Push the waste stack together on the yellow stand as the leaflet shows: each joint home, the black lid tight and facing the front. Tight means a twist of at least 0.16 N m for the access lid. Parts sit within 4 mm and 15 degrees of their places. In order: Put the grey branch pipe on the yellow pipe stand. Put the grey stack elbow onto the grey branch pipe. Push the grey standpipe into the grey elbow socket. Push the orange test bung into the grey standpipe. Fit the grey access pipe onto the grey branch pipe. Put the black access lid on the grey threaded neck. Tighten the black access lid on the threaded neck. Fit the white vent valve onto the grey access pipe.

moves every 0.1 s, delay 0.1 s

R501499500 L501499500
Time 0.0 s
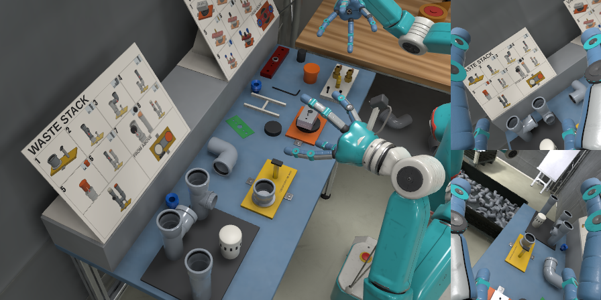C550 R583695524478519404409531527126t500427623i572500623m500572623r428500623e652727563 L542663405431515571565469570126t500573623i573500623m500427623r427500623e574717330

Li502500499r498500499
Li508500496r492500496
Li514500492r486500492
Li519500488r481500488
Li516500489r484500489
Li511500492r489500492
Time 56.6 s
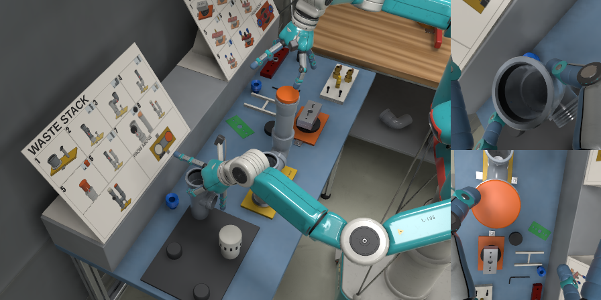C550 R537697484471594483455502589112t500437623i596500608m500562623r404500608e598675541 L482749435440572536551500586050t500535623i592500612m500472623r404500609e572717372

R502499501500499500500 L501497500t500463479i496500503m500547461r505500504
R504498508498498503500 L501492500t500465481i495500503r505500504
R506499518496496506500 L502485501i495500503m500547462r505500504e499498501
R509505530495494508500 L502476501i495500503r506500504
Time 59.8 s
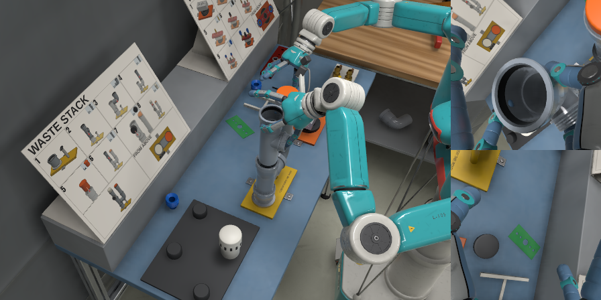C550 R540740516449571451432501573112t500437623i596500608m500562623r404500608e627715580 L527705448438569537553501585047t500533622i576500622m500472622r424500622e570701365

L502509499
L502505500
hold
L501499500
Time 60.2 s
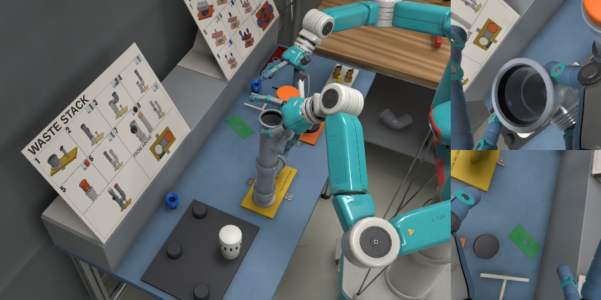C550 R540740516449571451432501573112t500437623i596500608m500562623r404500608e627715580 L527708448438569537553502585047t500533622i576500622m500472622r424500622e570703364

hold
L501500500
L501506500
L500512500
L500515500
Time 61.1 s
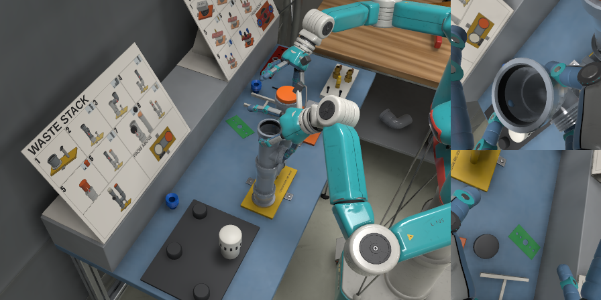C550 R540740516449571451432501573112t500437623i596500608m500562623r404500608e627715580 L527717448438569537553502585047t500533622i576500622m500472622r424500622e572708363

L501515500
L500517500499500498500
L501518499t500465481m500547463
L501518499
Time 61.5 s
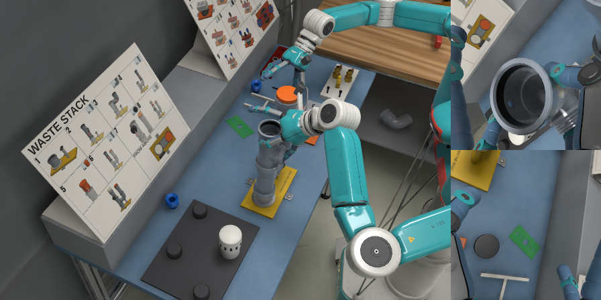C550 R540740516449571451432501573112t500437623i596500608m500562623r404500608e627715580 L527718448436567538552501585046t500532621i576500622m500472622r424500622e572710363

L501516500
L502509500
L503502499
L502496500
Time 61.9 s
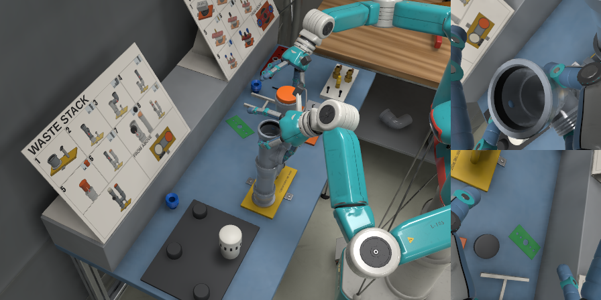C550 R540740516449571451432501573112t500437623i596500608m500562623r404500608e627715580 L526719448437568538552501585046t500532621i576500622m500473622r424500622e572711363

L503492500
L503492500
L503492500
hold
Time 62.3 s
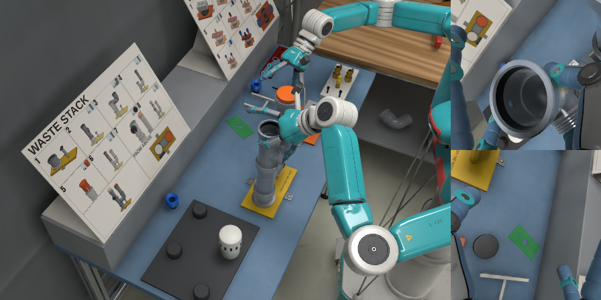C550 R540740516449571451432501573112t500437623i596500608m500562623r404500608e627715580 L526718448438570537552501585046t500532621i576500622m500473622r424500622e572709363

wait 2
Rt500499500i497500503m500502500r503500503
Rt500495500i490500508m500505500r510500508
Rt500492500i482500512m500508500r518500512
Rt500492500i479500512m500508500r521500512
Ri484500508
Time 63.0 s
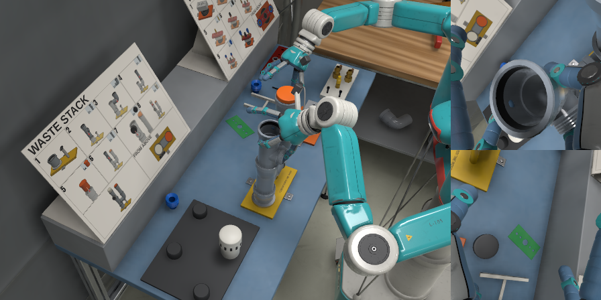C550 R540740516449571451432501573121t500433623i588500615m500567623r412500615e627715580 L526718448438570537552501585046t500532621i576500622m500473622r424500622e572709363

Rr509500504
Rt500499500
Ri499500501
L502498500500500500500
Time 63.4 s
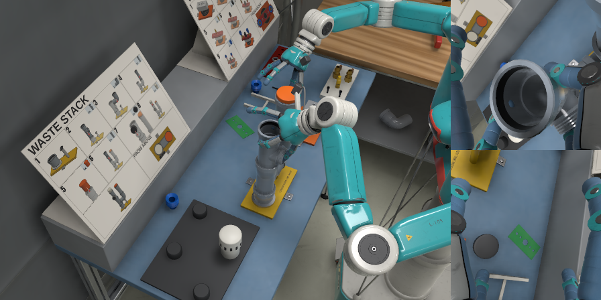C550 R540740516449571451432501573126t500427623i573500623m500573623r427500623e627715580 L526718448438570537552501585046t500532621i576500622m500473622r424500622e572709363

hold
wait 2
L501498500500500500500
hold
hold
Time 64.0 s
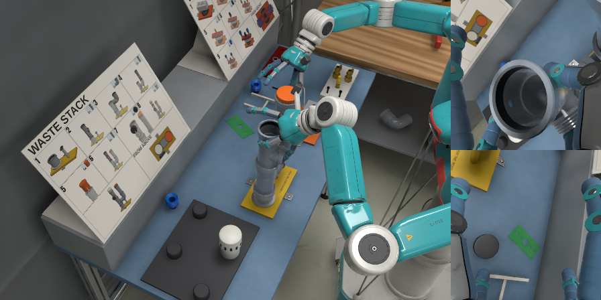C550 R540740516449571451432501573126t500427623i573500623m500572623r427500623e627715580 L526718448438570536552501586045t500532621i576500622m500473622r424500622e572709364

hold
R501498500501499500500t500501500i499500500m500499500r501500500 Lt500467482m500545466
R501498500505494502500t500509500i490500500m500495500r506500500 L502495500500501501500t500483494m500526488
R501499499510489505500t500505500i490500500 L503493499500502501500t500501500m500501500
R501499499515484507500t500504500i496500500m500495500r505500500 L503492500500502501500t500502500m500499500
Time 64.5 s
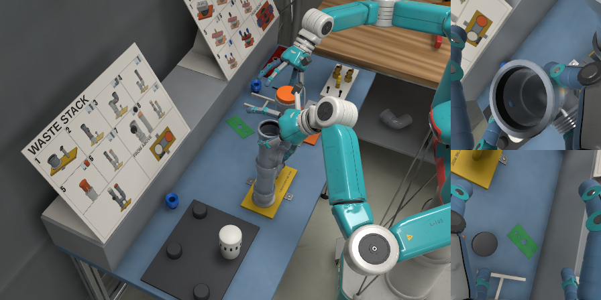C550 R540740516451572452427496569124t500432623i568500624m500569623r431500623e626714580 L526718448438570537552502585047t500532622i576500622m500472622r424500622e572709364

R501500500518480509500t500503500i498500500m500496500r505500500 L503493500t500502500m500498500
R501501500521476509500i499500500m500496500 L504493499t500502500m500498500
R501503500522473509500m500497500 L505491497501499500500t500508501i507500497m500489500r496500498
R501503501522472509500t500502501i495500501m500495501r506500501 L508486494t500520500i512500494m500479499r489500493
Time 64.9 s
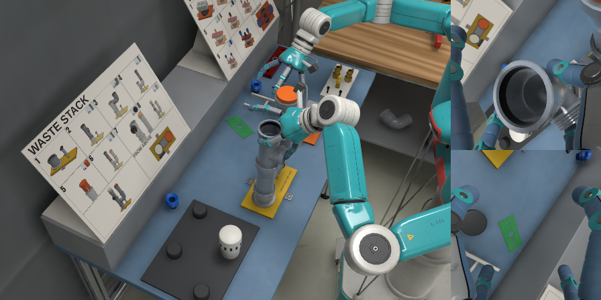C550 R540741516456579458412471538115t500436623i564500624m500564623r437500623e623711578 L527716448438569538553502585056t500537622i576500622m500467624r423500621e572708363

R501504502521471508500t500514502i477500502m500477502r524500502 L512482493t500531499i512500493m500468497r485500490
R500504502520470507500t500503501i495500501m500494501r506500501 L514478491499501499500t500521500i511500493m500477499
R499505502520470507500t500513500i482500500m500481500r518500500 L512473489499503499500t500507500i509500493m500488500r491500494
R500506501519469507500t500493498i512500498m500512498r487500498 L497472487500506499500i508500493r495500496
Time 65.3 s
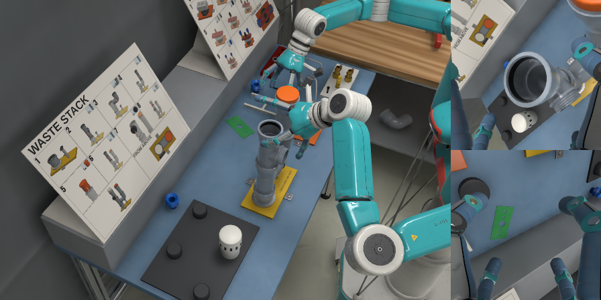C550 R540744517463586465411456487094t500443625i551500625m500551625r450500625e619707576 L532708445439569538554501584111t500564623i589500614m500439622r410500613e571705361

R501506501519468506500 L481475487500509499500m500501501r496500497
R500506501518468504500 L472481489500509499500i503500497
R499508502517468504500 L472486491500507499500i506500495m500501500r498500498
R499508502516467503500 L477491493500506499500r499500499
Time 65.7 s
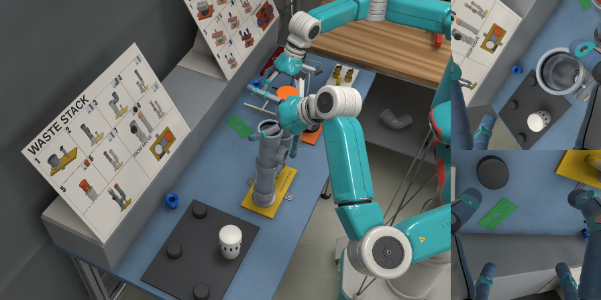C550 R539747518471592473432460438110t500438623i561500624m500561624r439500623e615704573 L524699440445570545563500577108t500561623i592500612m500439623r405500609e572699357

R500509502515466502500 L484493495500504499500
R500510501514466502500 L492496497500502500500i502500498
R500511501514466501500
R500511502513466501500e491495489
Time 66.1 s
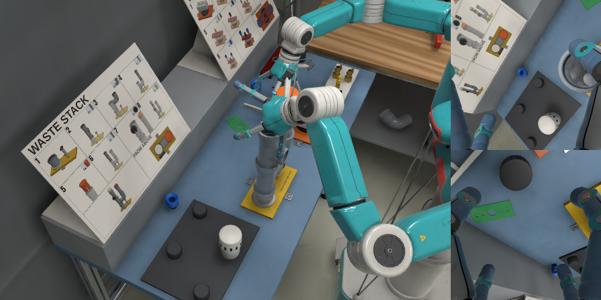C550 R539752519480596481474476407112t500437623i562500624m500562623r438500623e612702568 L518697438448571548567500574107t500561623i596500609m500440623r404500609e572697357

R500512501512465500500
R500514501511465499500 Li502500498
R500516501510464498500
R500518501509464497500
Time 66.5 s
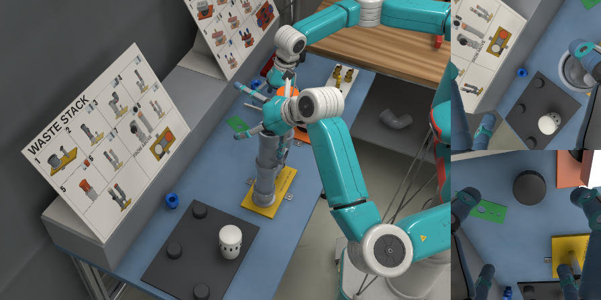C550 R539758520489599489524492403112t500437623i562500624m500562623r438500623e608701563 L518697438448571548567500574107t500561623i594500610m500440623r404500609e572697357

R500519500508465497500
R500519500507468497500
R500517500506472497500
R500515500504478497500
